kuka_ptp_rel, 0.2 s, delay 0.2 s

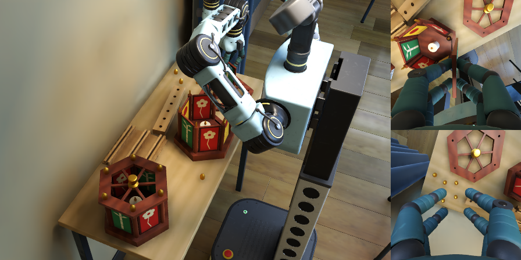R joints 120 69 -110 107 -78 94 101, 443 -323 245, 0 0 -100, -43 90 0, 28, tips 19 -22 131, 19 22 131, -19 21 131, -19 -22 131. L joints 131 -1 -94 98 -51 81 -26, 285 -102 311, 1 0 -100, -50 -86 0, 0, tips 18 6 129, 19 -9 130, -19 -9 130, -19 6 130. Torso joints 696. Base. Camera -65 1085 1285, 25 -64 -73, -92 -39 2

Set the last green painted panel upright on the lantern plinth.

R: PTP_REL {A1 0.00, A2 0.03, A3 -0.01, A4 0.06, A5 -0.02, A6 -0.01, A7 0.03}
R: GRIP(28.0)
L: PTP_REL {A1 -1.57, A2 -2.53, A3 -4.50, A4 1.34, A5 -2.82, A6 -5.26, A7 1.97}
